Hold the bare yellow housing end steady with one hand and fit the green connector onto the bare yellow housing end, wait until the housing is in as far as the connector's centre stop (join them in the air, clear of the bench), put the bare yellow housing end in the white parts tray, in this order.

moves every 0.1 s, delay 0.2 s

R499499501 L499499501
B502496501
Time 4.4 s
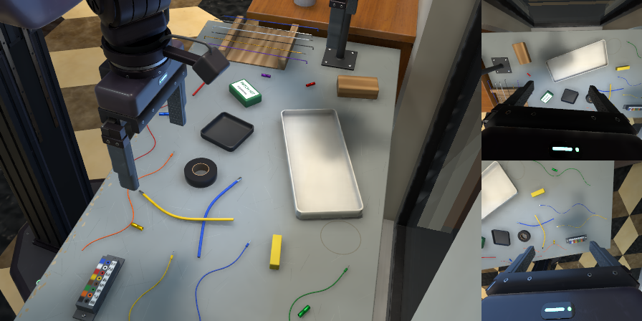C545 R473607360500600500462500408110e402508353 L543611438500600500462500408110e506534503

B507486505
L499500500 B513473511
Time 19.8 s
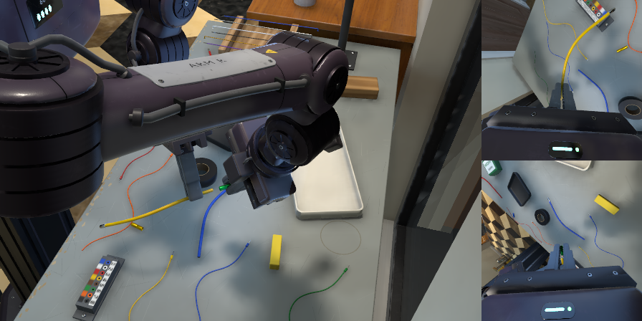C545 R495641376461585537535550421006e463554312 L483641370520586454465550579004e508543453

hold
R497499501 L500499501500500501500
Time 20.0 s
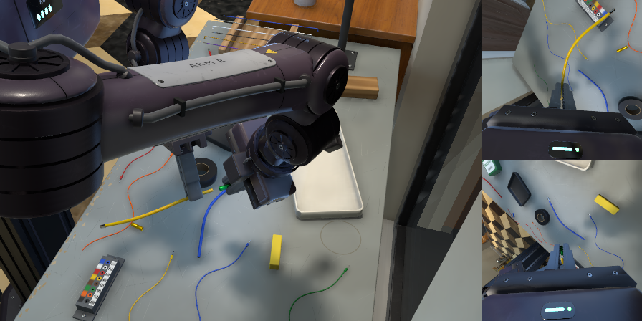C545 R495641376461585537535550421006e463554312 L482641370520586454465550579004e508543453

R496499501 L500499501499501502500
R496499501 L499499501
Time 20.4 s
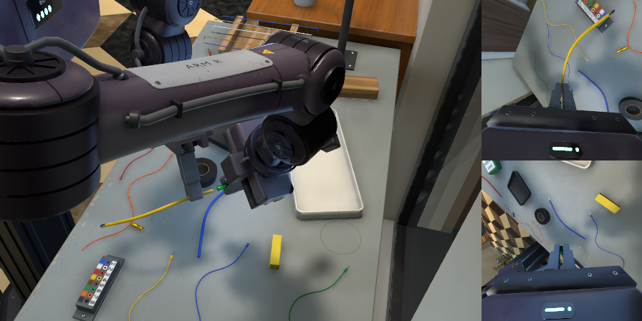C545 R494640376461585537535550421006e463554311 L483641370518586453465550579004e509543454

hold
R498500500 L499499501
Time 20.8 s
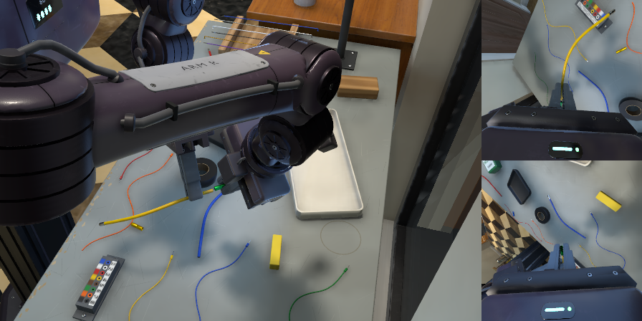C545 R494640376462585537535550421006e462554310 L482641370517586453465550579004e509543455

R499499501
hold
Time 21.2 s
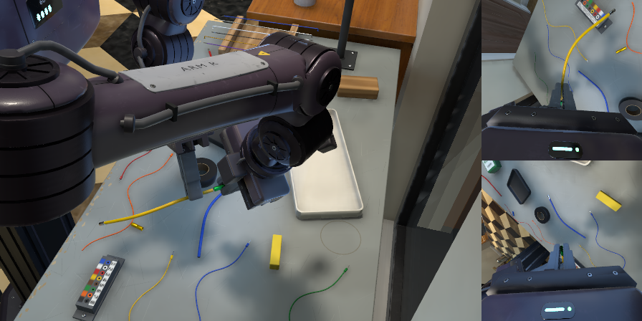C545 R493640376461585537535550421006e462554310 L482640370517586453465550579004e509543455

R499498501
hold
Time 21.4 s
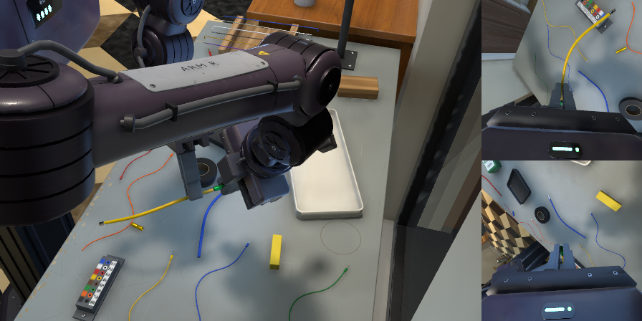C545 R493640376461585537535550421006e462554310 L482640370517586453465550579004e509543455

hold
hold
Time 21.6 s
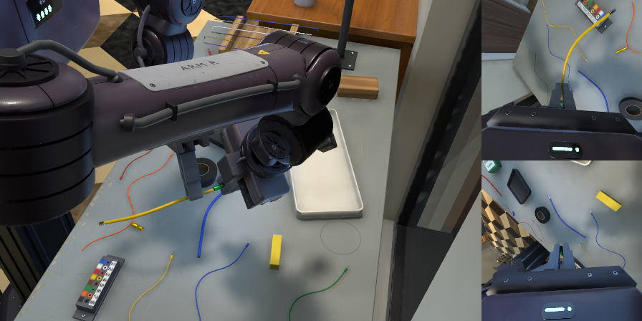C545 R493640376461585537535550421006e462554310 L483640370517586453465550579004e509543455

R499500500
R499499500
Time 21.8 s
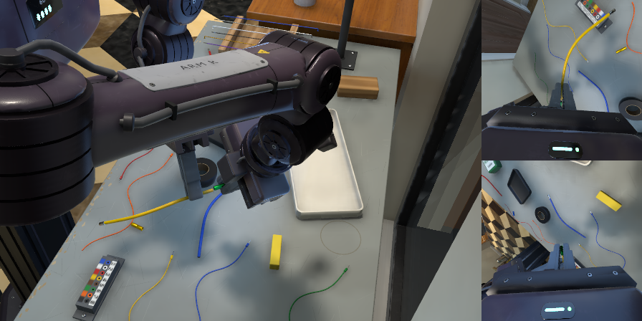C545 R493640376461585537535550421006e462554310 L482640370517586453465550579004e509543455

R498499500
R497499500
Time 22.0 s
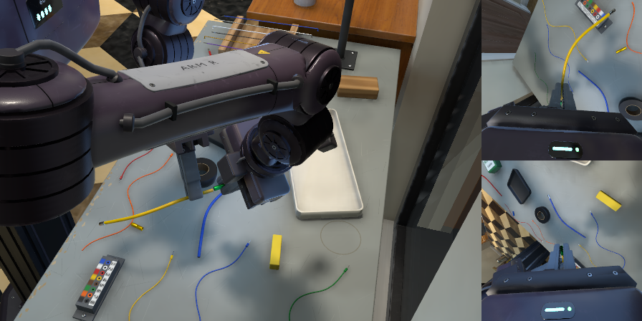C545 R493640376461585537535550421006e462554310 L482640370517586453465550579004e509543455

R496499499
R496499499
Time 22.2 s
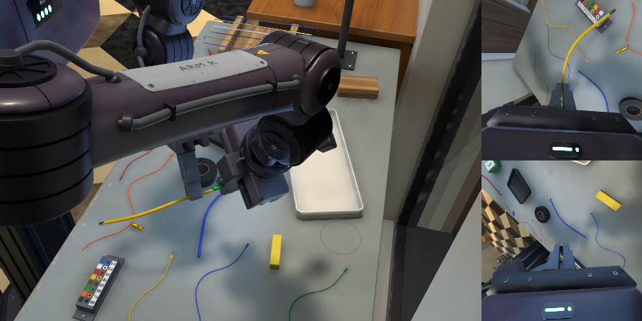C545 R493640376461585537535550421006e462554310 L483640370517586453465550579004e509543455

hold
hold
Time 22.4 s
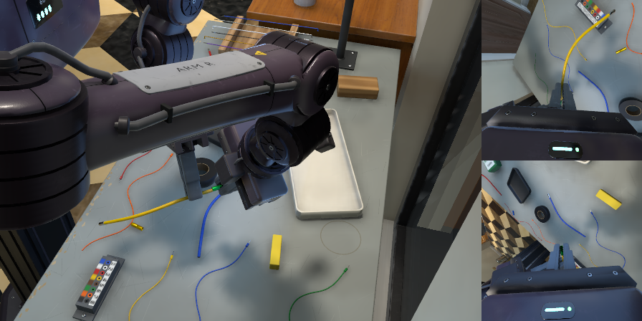C545 R493640375462585537535550421006e461554310 L482640370517586452465551579004e509543455

hold
hold
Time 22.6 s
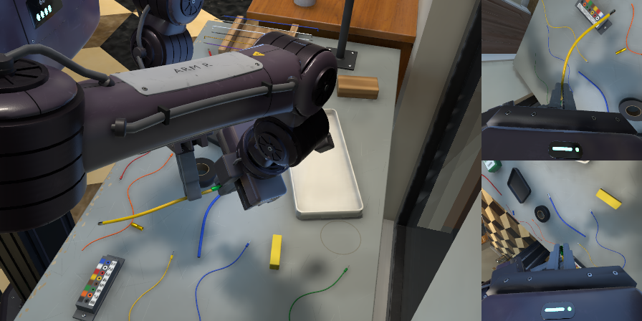C545 R492640375462585537535550421006e461554309 L482640370517586452465551579004e509543455

R500500502
R502500502
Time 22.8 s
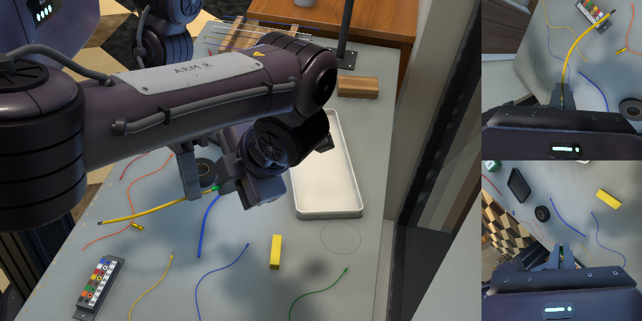C545 R492640375462585537535550421006e461554309 L482640370517586452465551579004e509543455

R502500502 L500500501500500500500
hold
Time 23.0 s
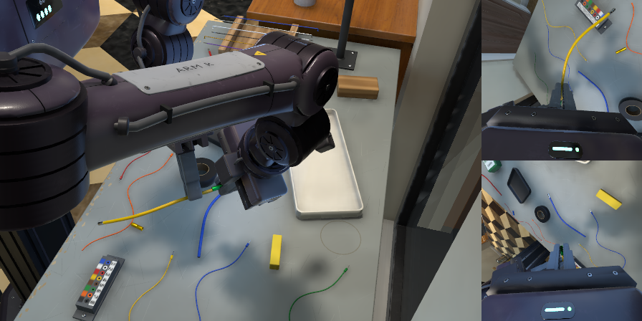C545 R493640376461585537535550421006e461554310 L482640370517586453465550579004e509543455

R498500501
R497500500
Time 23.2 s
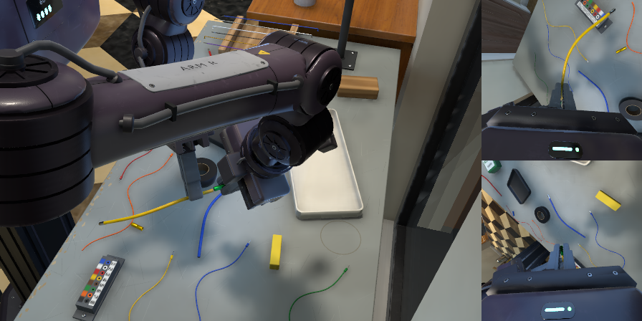C545 R493640376461585537535550421006e462554310 L483641370517586453465550579004e509543455

R496499499
R496499499 L499499501
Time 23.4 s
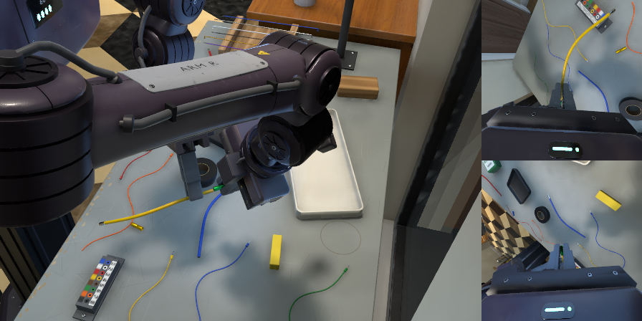C545 R493640376461585537535550421006e462554310 L483641370517586453465550579004e509543455

hold
hold
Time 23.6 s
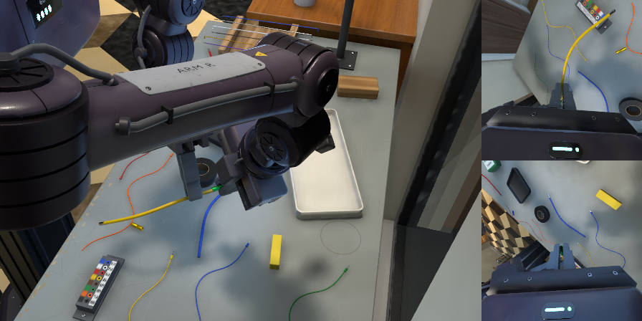C545 R493640375462585537535550421006e461554310 L482641370517586452465550579004e509543455

hold
hold
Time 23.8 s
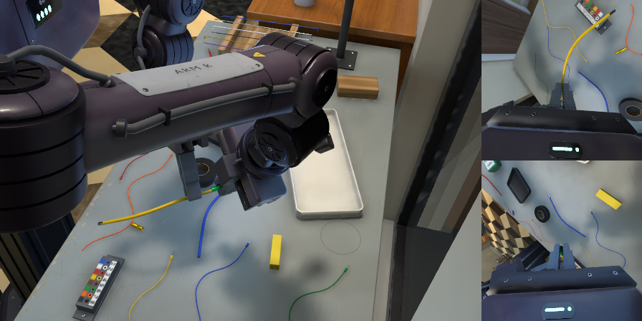C545 R492640375462585537535550421006e461554309 L482640370517586452465550579004e509543456

R500500501
R502500502
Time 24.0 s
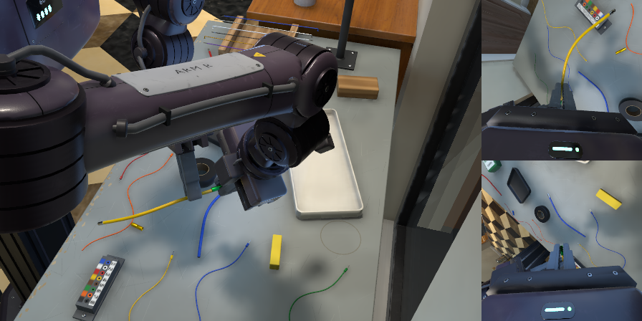C545 R492640375462585537535550421006e461554309 L482640370517586452465550579004e509543456

R502500502
hold
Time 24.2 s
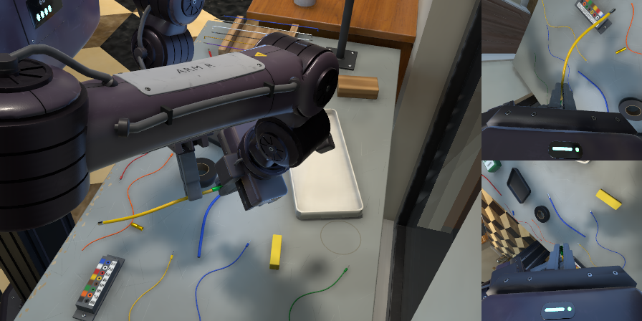C545 R493640375461585537535550421006e461554309 L482641370517586453465550579004e509543456

R498499501
R497499500
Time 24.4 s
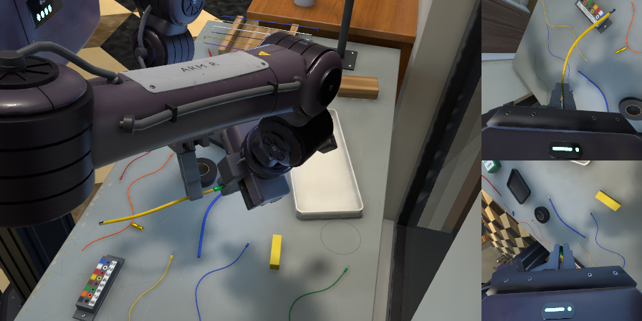C545 R493640376461585537535550421006e462554310 L483641370517586453465550579004e509543456

R496499499
hold
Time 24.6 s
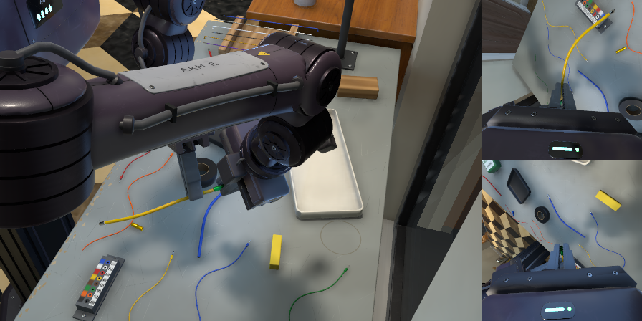C545 R493640376461585537535550421006e462554310 L483641370517586453465550579004e509543456

R498500500
hold
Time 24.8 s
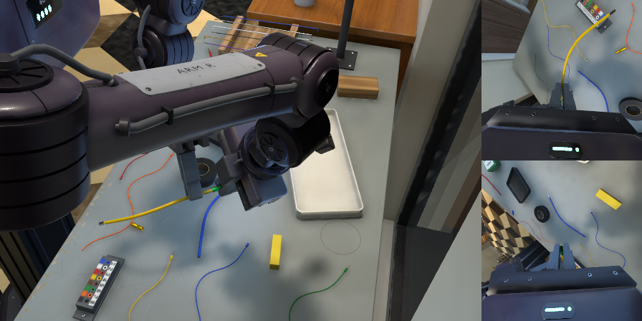C545 R492640375462585537535550421006e461554310 L482640370517586453465550579004e509543456

hold
R498499501
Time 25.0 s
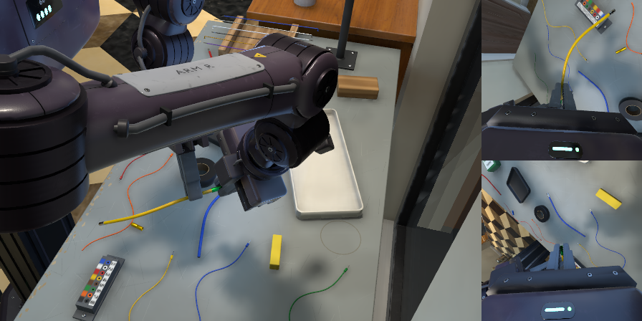C545 R492640375462585537535550421006e461554309 L482641370517586452465550579004e509543456

hold
hold
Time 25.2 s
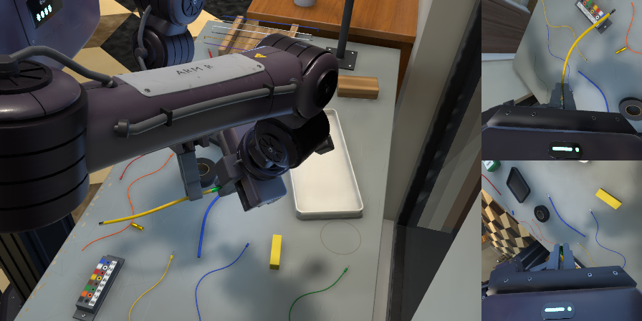C545 R492640375461585537535550421006e461554309 L482641370517586452465550579004e509543456

R497499500
R495499499
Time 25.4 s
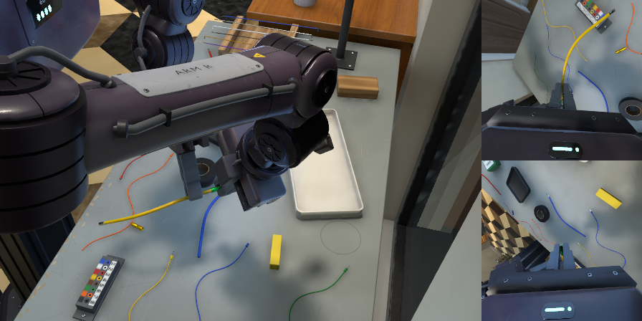C545 R492640375462585537535550421006e461554309 L482641370517586453465550579004e509543456

R493499498
R492500498
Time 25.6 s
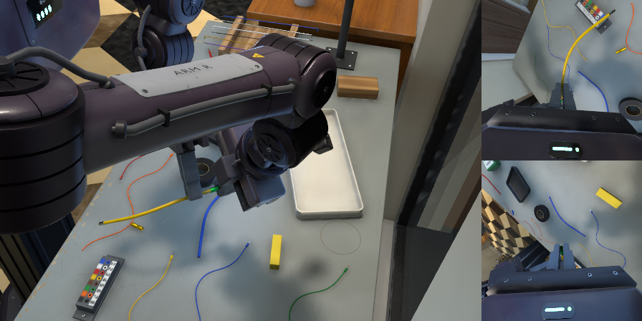C545 R492640375462585537535550421006e461554309 L482640370517586452465550579004e509543456

R492500498
R493500498
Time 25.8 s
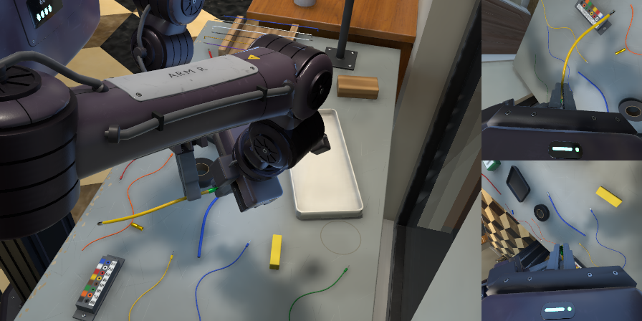C545 R491640375463585537535550421006e460554308 L482640370516586452465551579004e509543456

R493500499
R493500499
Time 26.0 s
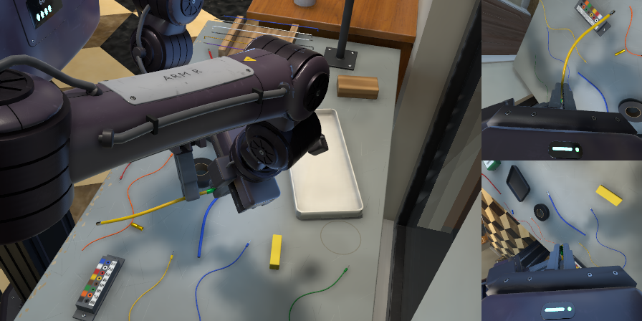C545 R490640374463585537535550421006e459554307 L481640370516586452465551579004e509543456

hold
hold
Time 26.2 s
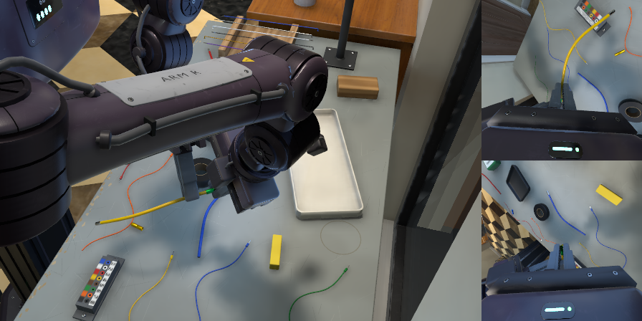C545 R490640374463585537535550421006e458554307 L481640370516586452465550579004e509543456

hold
R494500499
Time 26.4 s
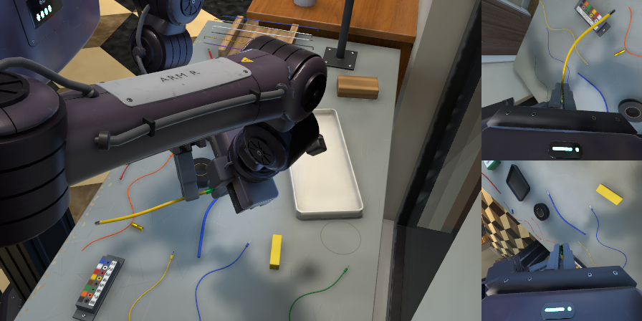C545 R490640374463585537535550421006e458554307 L481640370516586452465550579004e509543456

R493500498
R493500498
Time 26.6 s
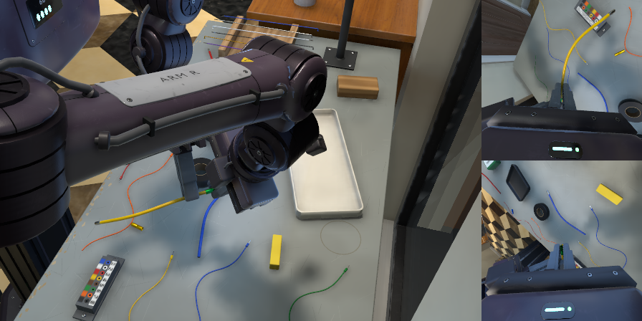C545 R490640374463585537535550421006e458554307 L481640370516586452465550579004e509543456

R493500499
hold
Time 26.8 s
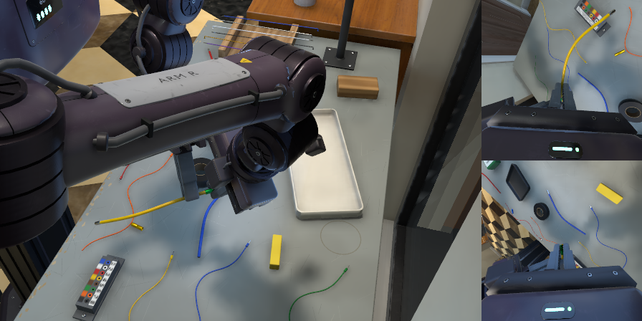C545 R490640374463585537535550421006e458554306 L481640369516586452465551579004e509543456

hold
hold
